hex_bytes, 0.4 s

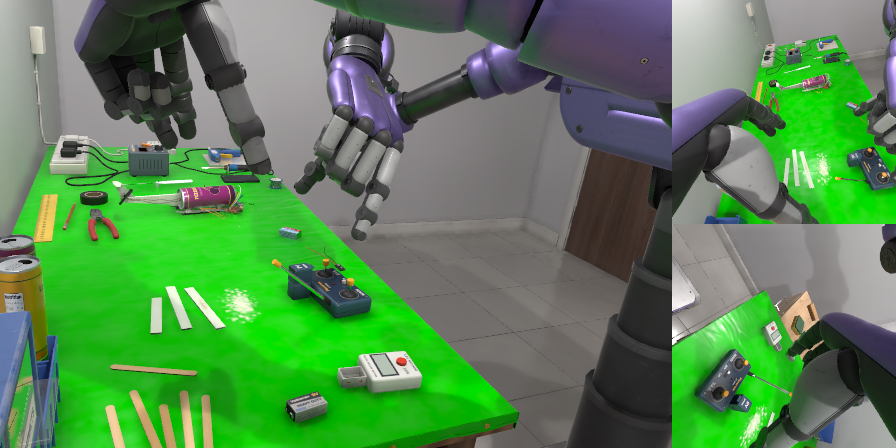R 18 265 844, -40 90 -16, 49 6 -87, 122, tips 26 -19 216, 26 183 217, 11 76 130, -17 71 115, -38 69 104. L -143 138 656, 29 93 21, 66 -4 -75, 168, tips 26 18 216, 41 -182 218, 11 -183 219, -17 -70 115, -37 -68 104. Camera 443, 3 33 94, 99 -10 0

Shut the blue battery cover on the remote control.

done
